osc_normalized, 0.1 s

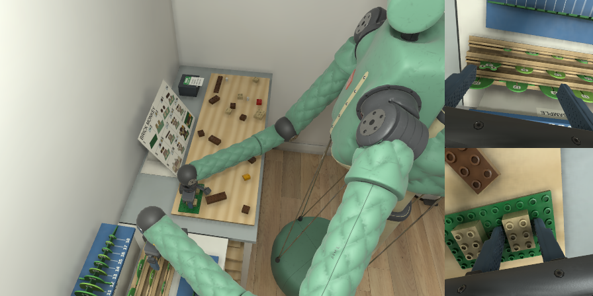R 687 160 796, 0 0 -100, -10 100 0, 42. L 671 495 1028, 0 0 -100, 0 100 0, 110. Base. Camera 358 891 2112, 16 -62 -77, -97 -23 -1

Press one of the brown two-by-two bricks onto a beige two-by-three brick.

[0.002, -0.013, 0.090, 0.000, 0.000, 0.000, 0.13, 0.000, 0.000, 0.000, 0.000, 0.000, 0.000, -1.00, 0.000, 0.000, 0.000]
